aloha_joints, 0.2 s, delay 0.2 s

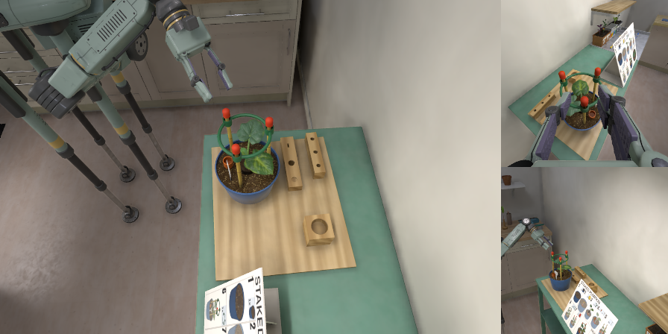R joints 119 105 -47 119 -109 101 65, 465 -443 360, 29 -77 -57, -93 -36 0, 45. Torso joints 588. Base. Camera 430 -962 881, 10 49 -87, 97 -26 -4
[2.075, 1.831, -0.827, 2.084, -1.896, 1.756, 1.139, 0.38, 0.588, 0.000, 0.000, 0.000]

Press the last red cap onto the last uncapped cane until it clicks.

[2.055, 1.890, -0.718, 2.040, -1.821, 1.844, 1.124, 0.58, 0.588, 0.000, 0.000, 0.000]
